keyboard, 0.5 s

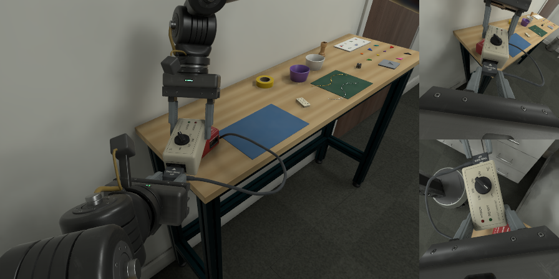R -56 363 470, -8 89 -45, -98 0 18, 62. L -86 364 336, 16 51 85, 98 -1 -18, 33. Camera 496, -3 63 77, 100 4 0

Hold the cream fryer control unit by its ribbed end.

R> x10 L> d1 f1 w7 x13
